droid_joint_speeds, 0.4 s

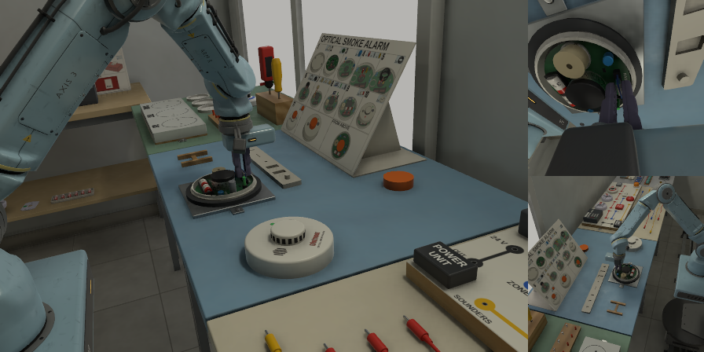R joints 1 40 39 103 -48 57 -52, 517 221 43, 0 0 -100, 100 0 0, 8. Torso joints 440. Base. Camera 301 -621 384, 28 88 -38, 94 -34 -9

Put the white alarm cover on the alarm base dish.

[0.01, -0.03, 0.02, -0.02, 0.02, 0.05, -0.04, 0.88, 0.000, 0.000, 0.000, 0.000]
